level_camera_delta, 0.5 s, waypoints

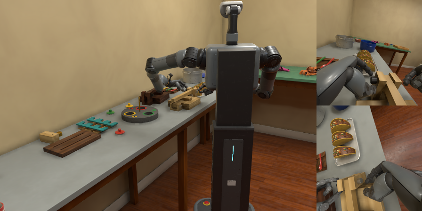R 294 620 2192, -88 43 17, 47 81 36, 4, tips 17 32 123, 25 61 125, 6 44 75, -13 40 67. L 187 630 2279, 75 63 -22, -37 11 -92, 16, tips 17 -24 123, 25 -69 125, 6 -44 75, -13 -40 67. Base. Camera 712, -1 31 95, 100 4 0

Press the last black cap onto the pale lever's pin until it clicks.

R500500501500500500501t500500500i500500500m500500499r500500501 L500500500500501501491t500495500i499507499m500500501r500500500 B500500500
